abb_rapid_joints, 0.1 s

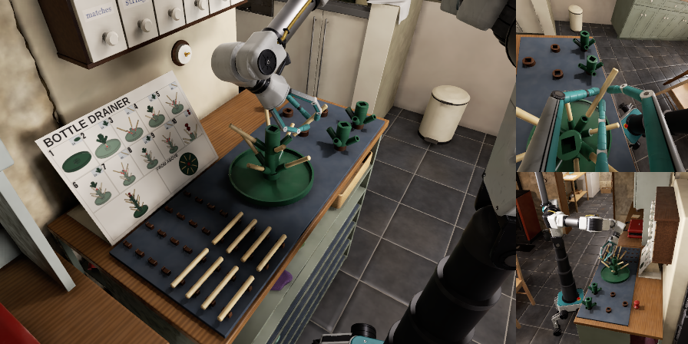R joints 99 42 -119 110 108 -108 -53, 381 -325 206, -55 -46 -69, -52 84 -15, 19, tips 0 -12 200, 15 8 199, -15 9 200. Torso joints 531. Camera 333 480 723, 17 -73 -66, -97 -23 0
MoveAbsJ [99.4,41.8,-119.2,109.9,108.5,-108.2,-52.7], vmax, fine, tool0;
g_MoveTo 18.5;
Set_thumb [0.0,-11.9,200.2];
Set_index [15.3,8.3,199.5];
Set_middle [-15.4,8.8,199.6];
Set_torso [531.1];

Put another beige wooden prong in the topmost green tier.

MoveAbsJ [99.1,41.6,-119.2,109.3,108.2,-108.0,-53.0], vmax, fine, tool0;
g_MoveTo 3.5;
Set_thumb [0.0,-3.7,197.5];
Set_index [13.4,2.2,198.0];
Set_middle [-13.7,3.1,198.4];
